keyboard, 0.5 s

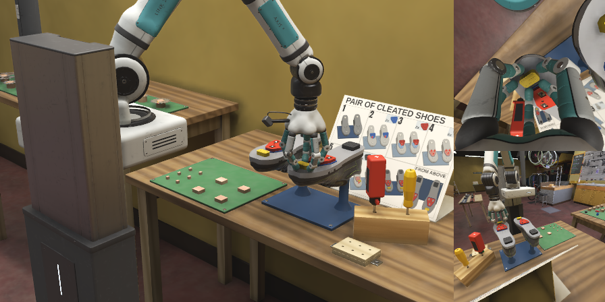R 193 612 1553, 0 100 0, 76 0 65, 38, tips 0 -28 146, 31 -10 146, 16 21 146, -17 22 145, -30 -9 146. Base. Camera 809, -1 35 94, 100 2 0

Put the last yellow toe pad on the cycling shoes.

> r5 z13 index -4 1 0 middle 1 2 1 ring -2 2 1 little 3 1 0
